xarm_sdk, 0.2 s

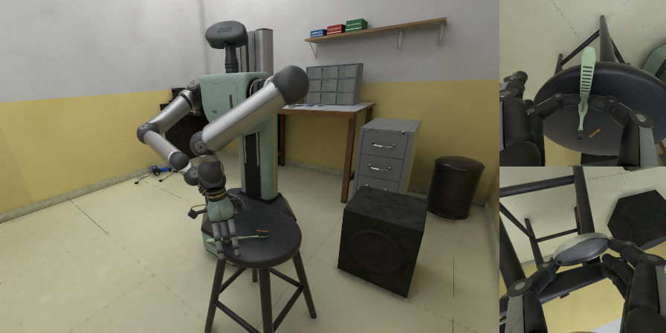R 336 231 419, -26 67 -70, -96 -9 27, 60, tips 0 -42 145, 23 44 147, 0 36 147, -23 36 147. L 488 343 461, -4 15 -99, -68 -73 -8, 8, tips 0 15 129, 23 -83 142, 0 -10 131, -23 -83 142. Camera 905 801 933, -71 -61 -35, -63 77 -5
right.set_servo_cartesian([336.4, 230.8, 419.2, 159.0, 41.5, -99.2])
right.set_gripper_position(407)
right.move_thumb(0.0, -41.7, 145.2)
right.move_index(23.0, 43.7, 146.7)
right.move_middle(0.0, 36.3, 146.7)
right.move_ring(-23.0, 36.3, 146.7)
left.set_servo_cartesian([488.0, 342.9, 460.6, -175.2, 7.8, -42.1])
left.set_gripper_position(52)
left.move_thumb(0.0, 15.4, 129.0)
left.move_index(23.0, -83.5, 142.1)
left.move_middle(0.0, -10.1, 131.2)
left.move_ring(-23.0, -83.5, 142.2)

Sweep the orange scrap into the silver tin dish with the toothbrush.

right.set_servo_cartesian([336.4, 230.7, 419.2, 159.0, 41.5, -99.2])
right.set_gripper_position(383)
right.move_thumb(0.0, -39.1, 145.2)
right.move_index(23.0, 38.6, 146.6)
right.move_middle(0.0, 36.6, 146.7)
right.move_ring(-23.0, 36.6, 146.7)
left.set_servo_cartesian([477.1, 331.4, 459.5, -175.2, 7.7, -42.1])
left.set_gripper_position(0)
left.move_thumb(0.0, 12.4, 127.1)
left.move_index(23.0, -83.3, 142.7)
left.move_middle(0.0, -5.0, 128.9)
left.move_ring(-23.0, -83.3, 142.7)
